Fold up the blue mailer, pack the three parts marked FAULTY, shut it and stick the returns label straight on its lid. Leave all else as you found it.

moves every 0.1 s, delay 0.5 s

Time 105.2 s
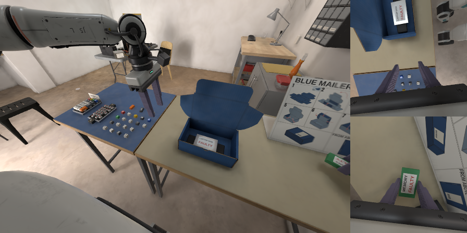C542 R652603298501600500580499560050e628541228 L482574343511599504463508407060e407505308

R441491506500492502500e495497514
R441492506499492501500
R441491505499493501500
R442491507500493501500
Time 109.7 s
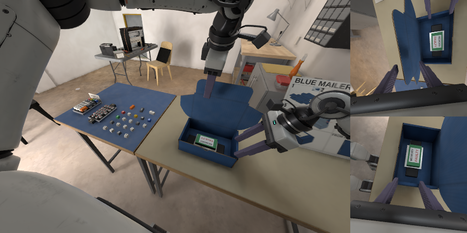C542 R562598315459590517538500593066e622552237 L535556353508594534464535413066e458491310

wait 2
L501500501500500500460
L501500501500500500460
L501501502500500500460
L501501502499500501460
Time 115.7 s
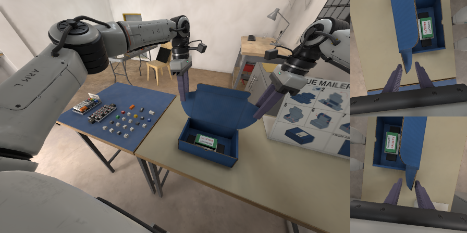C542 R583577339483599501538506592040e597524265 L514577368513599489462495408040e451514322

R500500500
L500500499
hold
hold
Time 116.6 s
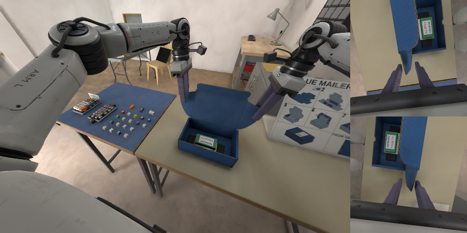C542 R583577339483599501538505592040e598525264 L514577367513599490462495408040e451514322

hold
hold
R499502499 L500500499
R498501496 L498499496
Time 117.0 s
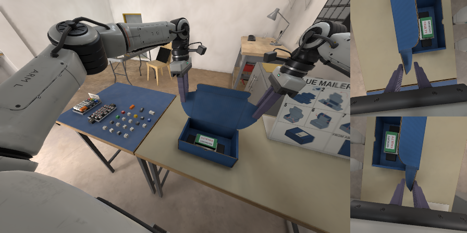C542 R583577339483599501538505592023e598525264 L513577367513599490462495408034e451514322

R497500492 L497498492
R495499488 L496497488500499501500
R494499486499511499500 L495497486500489501500
R493499486499524499500 L495498485500476501500
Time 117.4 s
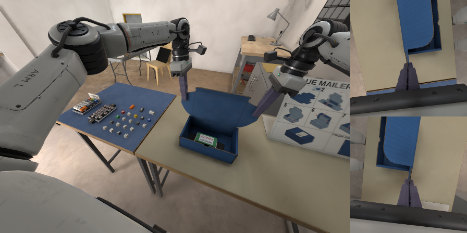C542 R583577339483599501538506592002e598525265 L514577367513599489462495408002e451514322

R491499487500530498500 L497497485500470501500e481485494
R491499487500531498500 L499498485501468501500e484483492
R489501489501532498500 L500499485501467501500e487484492
R488502490501532498500 L501499485502467500500
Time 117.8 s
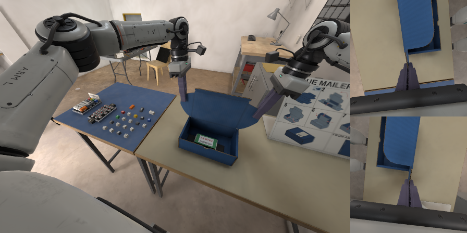C542 R581577335483599502540505591002e602525261 L512577363513599490465495406002e446513322

R487501492503532499500 L503499485502468499500
R487501493504532500500 L505499486503468497500
R487502495505532501500 L506500487503468495500
R487502496507532501500 L508500488504468494500
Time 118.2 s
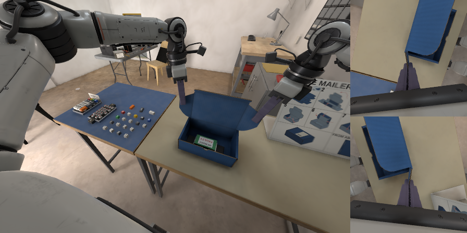C542 R578576329489599510576502564002e610524254 L511576357515599499510498401002e437507319

R486502498508533501500 L509500489505468494500e507480488
R486502499508532501500e494492504 L510500490505468493500
R487503499510529501500 L508502490507471492500e509487492
R488505498513525499500 L507503490510475491500e507490494
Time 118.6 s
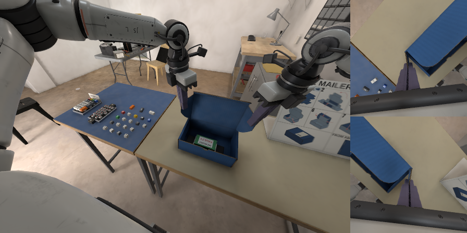C542 R572577326498598519598498521002e613523250 L512577351515598512556502417002e433500316

R491510492517515496500 L501508488516484491500e505487491
R493515487521505492500 L496512487521494491500
R495517484522499489500 L492515486524501492500
R498519484521495487500 L491518488524506495500
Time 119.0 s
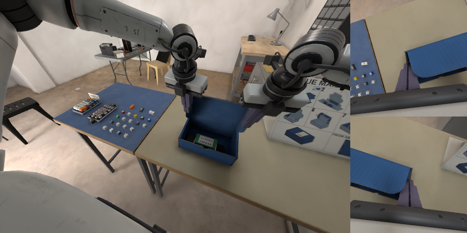C542 R566577325510595529596499472002e612519251 L516577346513595528588502453002e436492311

R499519487517493488500 L492517490520507498500e520518515
R500511493510496493500 L497509494511503499500e513516513
R500504497503499498500 L500502498503501499500e505506503
hold
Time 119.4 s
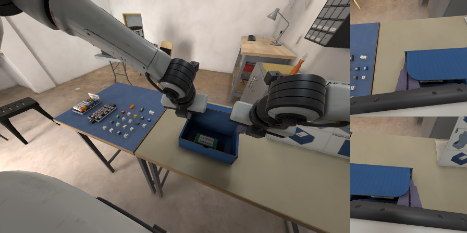C542 R562581321524581554590503456002e612519250 L515582341521581555595497469002e438487307

hold
R500501500500500500540
R500501500500500500540
R500501500500500500540
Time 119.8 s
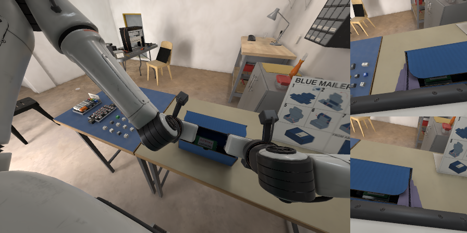C542 R562587317529564571593499463002e613524251 L513587337529564571592501461002e445491311

R500500500500500500535
L500500500
hold
R499502497497500501500
R493512484486501506500
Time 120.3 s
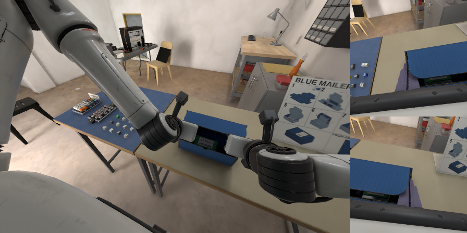C542 R562587317529564571593499463010e613524251 L513587337529564571592501461002e444491311

R493518472476501511500
R517511470479501512500
R540499474486497509500e537496441
R534481484488483503500e528485443
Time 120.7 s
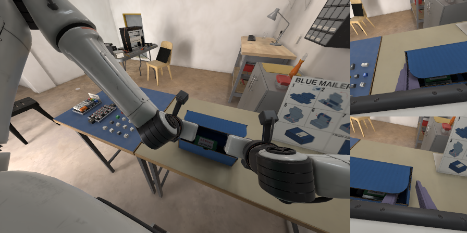C542 R562587317529564571593499463045e613524251 L513587337529565571592501461002e444491311

R516464495487469498500e513480462
R505455503488461495500e504483480
R501453506490457494500e498485494
R495456509492455494500e493487508
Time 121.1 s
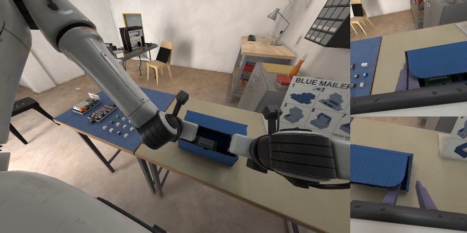C542 R563592307520583551593501462045e619524244 L513587337529565571592501461002e444491311

R489462512493454494500e489489519
R481475516493452497500e484494531
R472488521493452499500e478499542
R465497523495460500500e473501545
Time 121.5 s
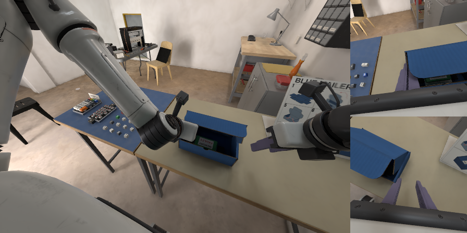C542 R573579303502592539600497501045e626517226 L513587337529564571592501461002e444491311

R462502521496471500500
R464506517498484500500
R468510514
R480515508
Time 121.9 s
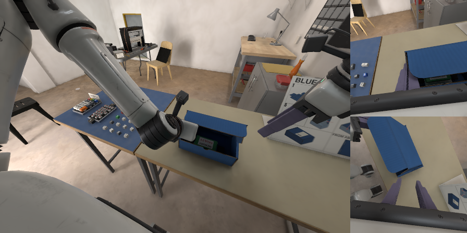C542 R568563309486596524575495566045e621513234 L513587337529564571592501461002e444491311

R492517502
R498511499
R500504500
hold
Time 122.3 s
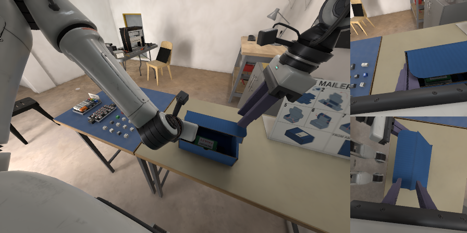C542 R552563318478597508538501592045e609513252 L513587337529565571592501461002e444491311

hold
L501499500500500499514
hold
hold
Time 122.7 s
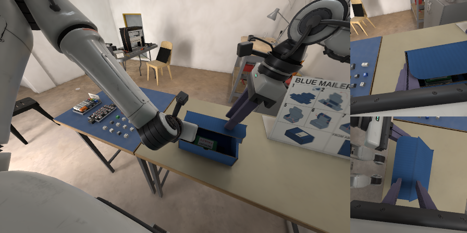C542 R547568320478597509538500593045e607515255 L513588337529564571592502461002e445491311

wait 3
L499502498499500500500
L494510486488499505500e486506503
L487518474476498510500e470514507
L470514486476499507500e445515502
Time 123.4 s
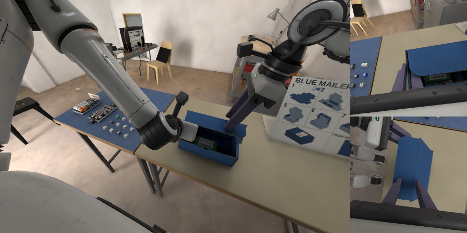C542 R547569320478597509538500593045e607516255 L513587337530564571592501461016e444491311

L455505509482500502500e425515491
L473503528485501499500e439526496
R499501499500499500500 L504504542485502497500e472536508
R500504499 L520506549484502496500e496538516
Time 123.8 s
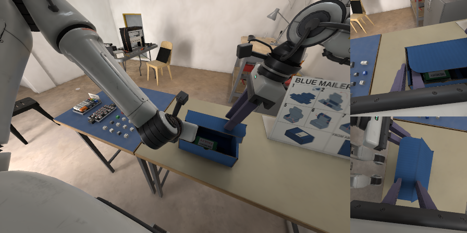C542 R547569320478597509538500592045e607516255 L512589334527570566592501461016e442492312

R500507496 L521506549484502496500e511530517
R499510495 L523508545484502496500
R499511495 L528510540485503496500
R500511496 L536516531486503496500
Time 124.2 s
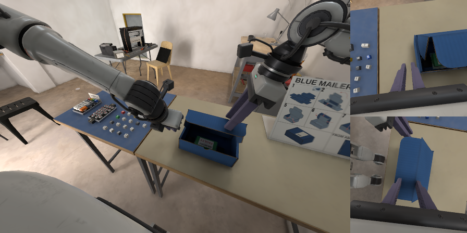C542 R547569320478597509538500592045e607516255 L499592334522587545593496462016e417501311

R499509495 L543520520487503496500
R499505496 L548516503491503497500
R499503498 L551510489496502498500
L552504480
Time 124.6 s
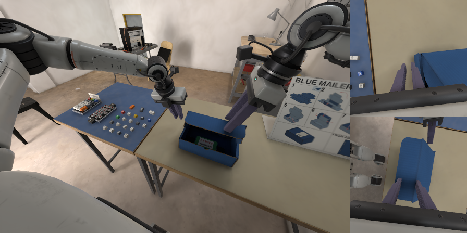C542 R546570318478597510537499593045e608516254 L508595357529594518591479463016e421514319

L550501476
L542500476
L533501477
L522500479500500500500
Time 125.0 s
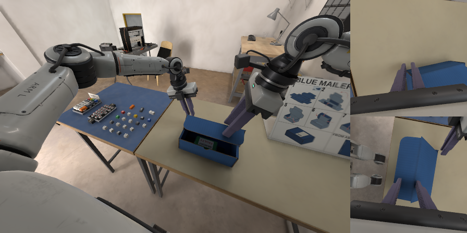C542 R545573316478597509537500593045e609518253 L523601366535594499588467465016e441525325

L514500480
L507500487
hold
hold
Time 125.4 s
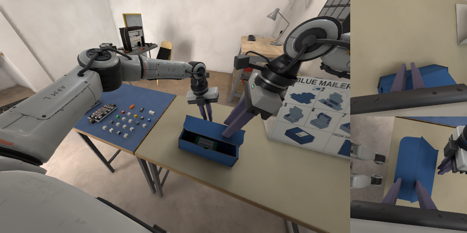C542 R545573316478597509537500593045e609518253 L546603356535593497587466465016e457526324

hold
R500504499508503497500
R500507498516505494500
R501510498518505493500e510491485
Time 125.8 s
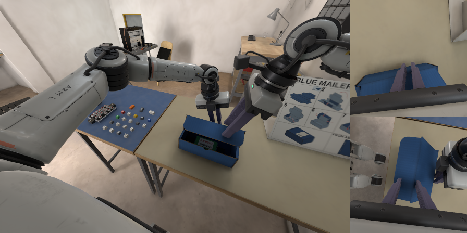C542 R545574316478597509537500593045e609518253 L553603349535594497587466465016e461525323

R502511500516504493500e507493489
R502512502514504494500
R503514504511503496500
R503514505507502497500
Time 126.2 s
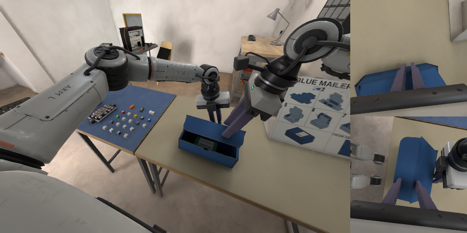C542 R545574316480597514539495592045e610517252 L554603349535593497587466465016e461525323

R503514505504501498500
R502514505503501498500
R502514505
R502514503504501498500
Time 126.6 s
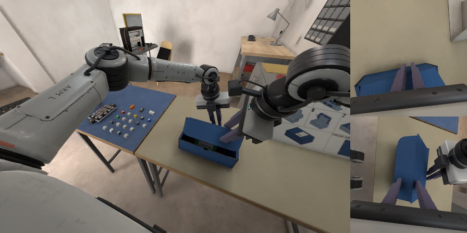C542 R546579316491592539543468584045e614515247 L554603349536593497587466465016e461525323

R501514501507502497500
R501514498508502496500
R500512497507502497500
R500508498
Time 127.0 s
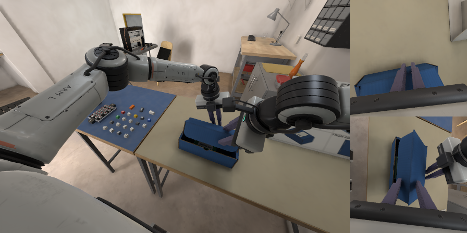C542 R546584317495588547544460580045e614517248 L554603349535593497587466465016e461525323

hold
hold
R496504494491498503506e500496499
R492507488484496506500e499495499
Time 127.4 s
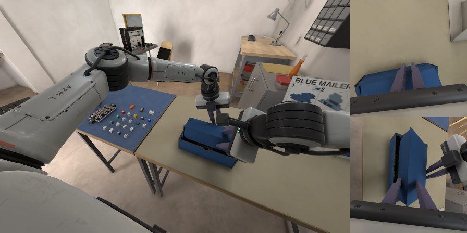C542 R546589317499584555543451575046e614520249 L554603349535593497587466465016e461525323

R492507489481495508500e501501499
R496509492480495508500
R498509495481495508500
R498509495481495508500
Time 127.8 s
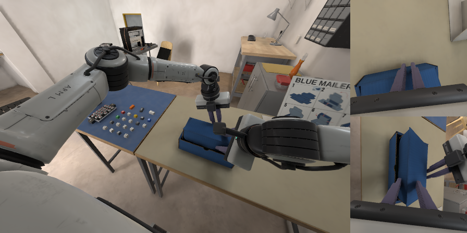C542 R546591317501582558544448573046e614521250 L554603349535593497587466465016e461525323

R499510496482495508500
R499511497484496507500
R499507498490497504500
hold
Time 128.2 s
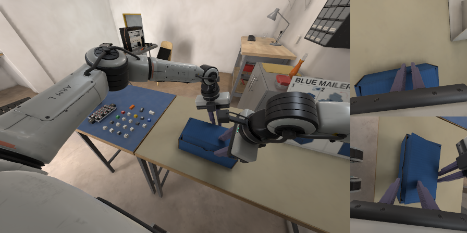C542 R544593313491592538543469585052e614521249 L554603348535593497587466465016e461525323

hold
hold
R508484496500503499488 L497485506500502500514
R517467491499507499500 L493469512500504500500
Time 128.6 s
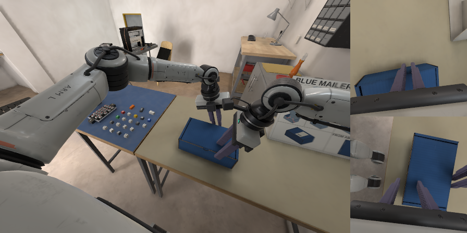C542 R543598311476597507538502593052e612527253 L553603348535594497587466465016e461525323

R529463486499513499500 L490458512e495482498
R539471482499517499500 L497458505500501498500e494481497
R545476479499519498500 L535470490499502485500e501497500
R547478478498520498500 L575482476497504472500
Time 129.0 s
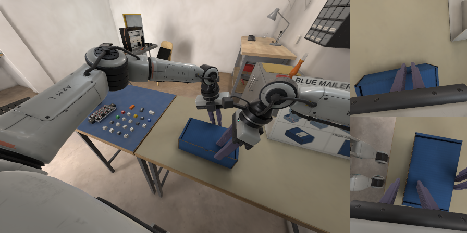C542 R543598311475597504536505593052e611527253 L553603348535593497587466465016e461525323

R548479478498520498500 L588483471496503467500
R548478478498521498500e514492459 L584475473496499466500
R547478477497521498500 L575468478496495467500
R547478477497520498500 L566465484496492468500
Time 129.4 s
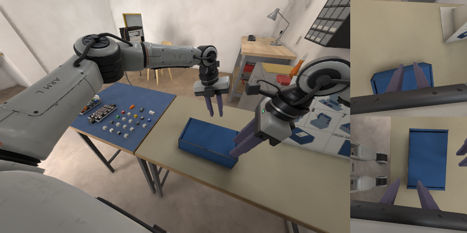C542 R555584305478597508553505585052e619521242 L551587353537593496585465461030e459519322

R548479477498520497500 L555465493496489469500
R545480479498519497500 L545466500495486472500
R528488487499512498500 L535470506494482475500
R510496496 L527475511493480477500e524473489
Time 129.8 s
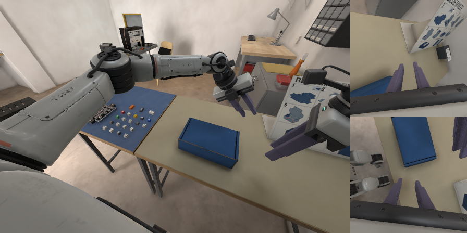C542 R576575295483598512576505564040e627518223 L585578342573568490560430462030e465529322

L516482517492478480500e529465484
L506491525492475484500e531473481
L496502529492473489500
L488513528491472493500e520500487
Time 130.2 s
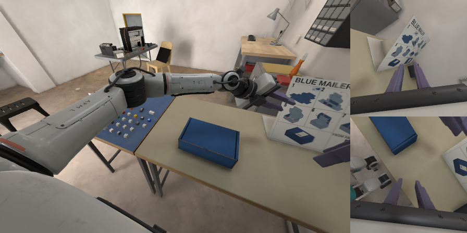C542 R594566286489598514591504542040e630518208 L607565338594534498533410472030e472538321

L480524525490471497500e517509490
L474534520489470501500e514518492
L467543513488471506500e511521494
L460550506486471509500e512518492
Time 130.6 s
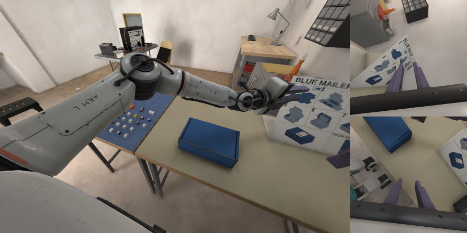C542 R598564284491599514594503535040e630518207 L617554345595503531506401491030e483527315

Re500500500 L454554496486472513500e513514490
L454553487487475515500e514513489
L470534489491485510500
L489513496496494504500
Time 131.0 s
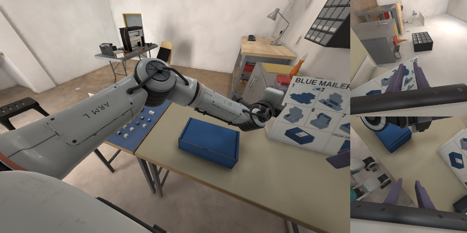C542 R598564284491599514594503535040e630518207 L609563356574505567501400507030e490530310

hold
hold
hold
hold
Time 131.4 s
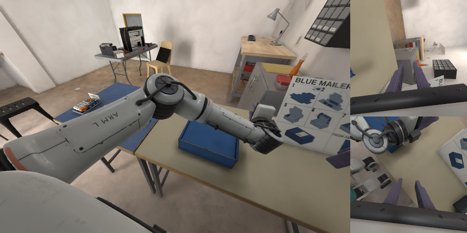C542 R598564284491599514594503535040e630518207 L591585356540530587511405528030e495536307

B500500498
B502500491
B504500480
L501501499 B506500470
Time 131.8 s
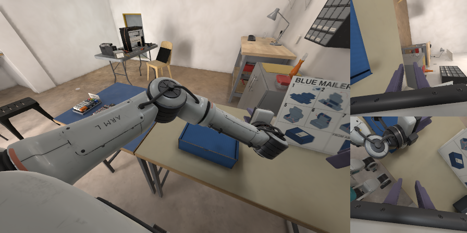C542 R598564284491599514594503535040e630518207 L588588355534534587512406532030e496537306

R501500499 B508500460
L501500499 B509499451
B511499444
B512499437
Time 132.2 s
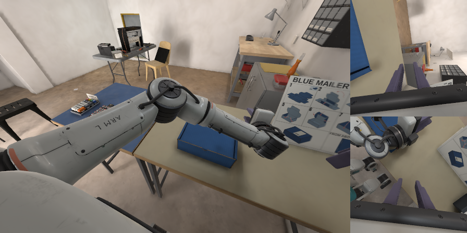C542 R598564284491599514594503535040e631518208 L588588355534534587512406532030e495537306

R500500500 B513500431
R500500499 L501500500 B514499427
B515499424
B515499422
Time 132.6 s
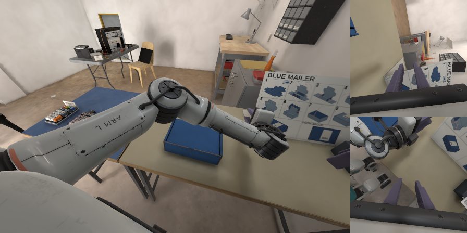C542 R598564284491599514594503535040e630518209 L588588354534534587512406532030e494537306

B515499422
B514499423
B514499425
B514499429
